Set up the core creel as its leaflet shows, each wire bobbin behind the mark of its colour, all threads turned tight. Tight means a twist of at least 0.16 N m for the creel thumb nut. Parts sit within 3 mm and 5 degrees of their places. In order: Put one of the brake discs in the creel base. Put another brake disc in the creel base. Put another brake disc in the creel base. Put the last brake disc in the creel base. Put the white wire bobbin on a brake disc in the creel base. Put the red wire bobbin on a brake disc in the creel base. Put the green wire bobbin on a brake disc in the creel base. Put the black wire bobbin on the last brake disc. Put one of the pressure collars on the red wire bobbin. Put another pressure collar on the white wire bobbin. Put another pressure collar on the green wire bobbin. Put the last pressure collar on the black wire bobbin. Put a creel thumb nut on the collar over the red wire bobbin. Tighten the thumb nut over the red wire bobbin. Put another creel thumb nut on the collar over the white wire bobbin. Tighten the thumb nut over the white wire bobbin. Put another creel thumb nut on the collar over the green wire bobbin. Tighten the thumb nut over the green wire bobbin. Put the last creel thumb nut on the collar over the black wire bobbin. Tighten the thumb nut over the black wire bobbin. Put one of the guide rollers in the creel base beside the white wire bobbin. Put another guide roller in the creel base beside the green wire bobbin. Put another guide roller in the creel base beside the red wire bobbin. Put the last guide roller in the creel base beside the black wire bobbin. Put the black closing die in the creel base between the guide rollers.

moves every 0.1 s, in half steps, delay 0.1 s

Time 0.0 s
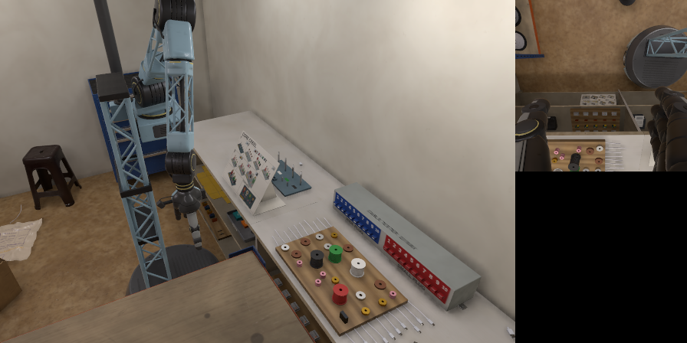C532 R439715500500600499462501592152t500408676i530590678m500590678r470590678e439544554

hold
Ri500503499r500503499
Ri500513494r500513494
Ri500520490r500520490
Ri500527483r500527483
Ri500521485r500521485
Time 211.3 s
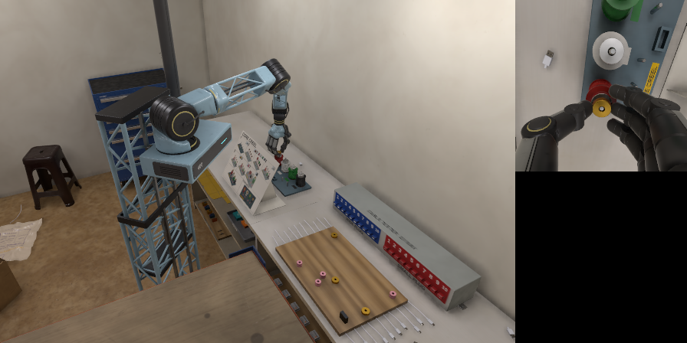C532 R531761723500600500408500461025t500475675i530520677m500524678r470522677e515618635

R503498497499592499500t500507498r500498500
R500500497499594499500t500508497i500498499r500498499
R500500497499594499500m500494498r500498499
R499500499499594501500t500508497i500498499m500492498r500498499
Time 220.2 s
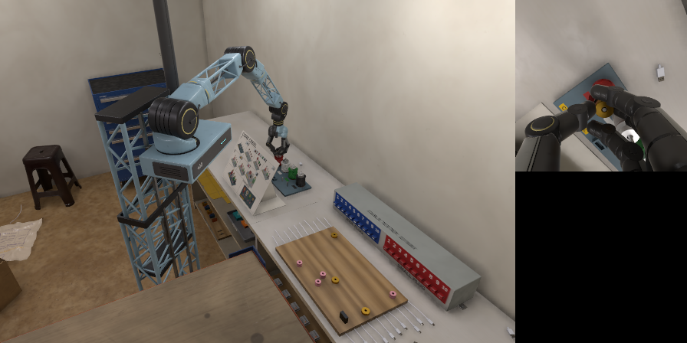C532 R529761723500600500596500473023t500481674i530493671m500527678r470489670e481609659

R507498498500530500500
R507498498500530500500
R507498498500530500500
R507498498500530500500m500475491
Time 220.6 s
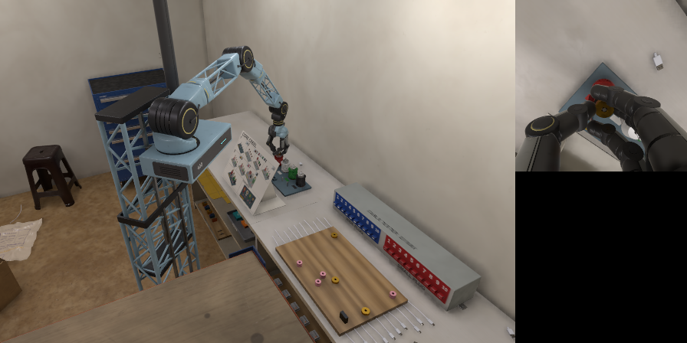C532 R529761723500600500589500454022t500481674i530493671m500527679r470489670e479610660

R508498497500530500500
R508498497500524500500
R507498495500516500500
R507498495500512500500
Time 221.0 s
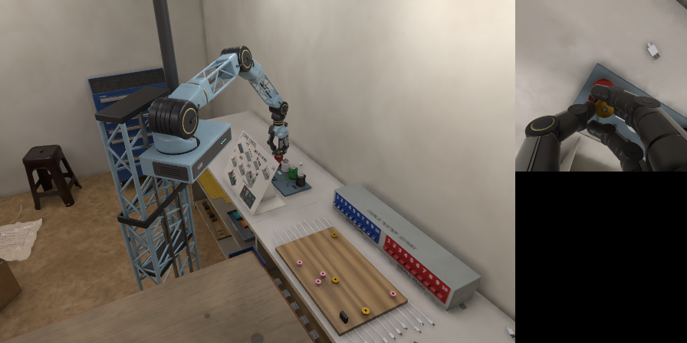C532 R529761724500600500580500440023t500481674i530493671m500527679r470489670e478610661

R501500499500500500500
Rt500523489
R501498499
hold
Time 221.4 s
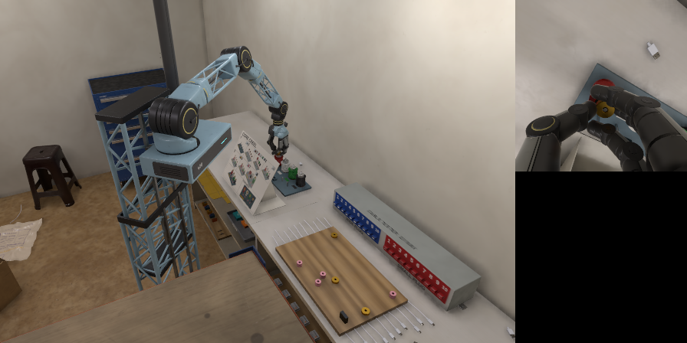C532 R529761724500600500581500441023t500482674i530493671m500528679r470489670e477610661

Rm500473490
Rt500521490m500477492
Rt500511496m500487497
R503498497501500501500t500499500m500499500
Ri500501500m500501500r500501500
hold
R501500499500500500500t500500499i500502500r500502500
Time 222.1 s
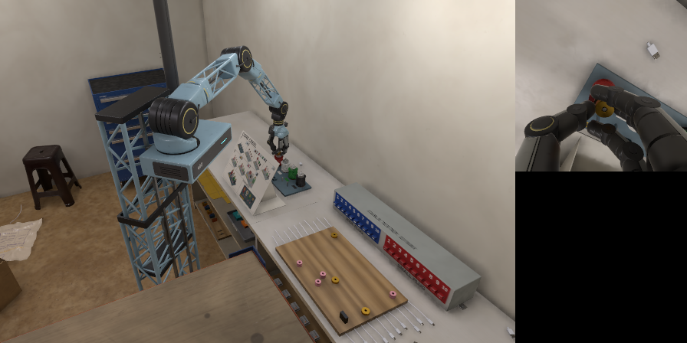C532 R529761724500600500581501441027t500479675i530494671m500530679r470490670e478610660

Rt500502499i500501500r500501500
R501492499t500498500i500504501m500503500r500504501
R501482499500502500500t500493500i500514504m500506500r500514504
R501466493t500487501i500521505m500508500r500520505
R505454483t500484500i500528505m500510499r500526505
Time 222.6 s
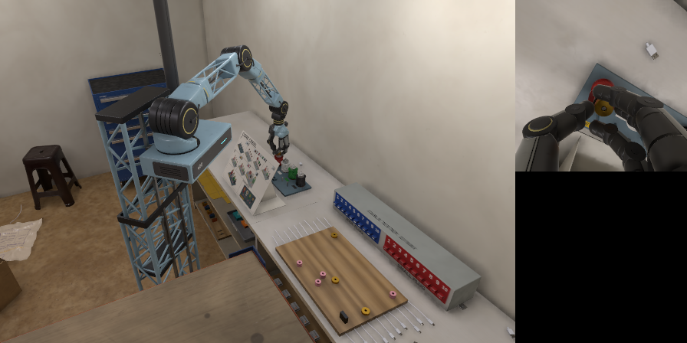C532 R529758723500600500580500440038t500473675i530506674m500535679r470502674e478607660

R514452457t500490500i500523503m500506499r500522503
R524460425t500496501i500515502m500502500r500521503
R534472399500498500500t500501501i500508501m500499500
R538482381500494500500t500503501m500498500r500508501
